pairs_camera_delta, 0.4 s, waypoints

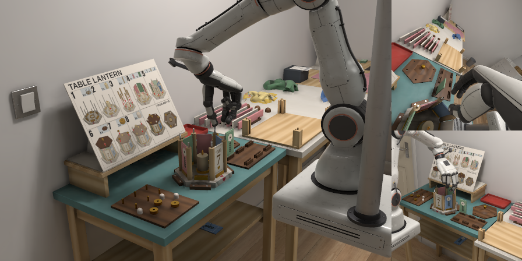R 84 -38 1575, 5 94 34, 79 -25 57, 27, tips 21 42 177, 33 91 178, 9 91 178, -14 57 94, -30 55 84. Base. Camera 720, -3 -93 -35

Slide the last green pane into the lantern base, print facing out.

position x=+12 y=+0 z=+26 rotation rx=-0.9 ry=-28.3 rz=-10.1 grip=+1 thumb thumb_x=+0 thumb_y=+0 thumb_z=+0 index index_x=+0 index_y=+0 index_z=+0 middle middle_x=+0 middle_y=+0 middle_z=+0 ring ring_x=+0 ring_y=+0 ring_z=+0 little little_x=+1 little_y=+0 little_z=+0 | base forward=+0 left=+0 turn_left=+0.0
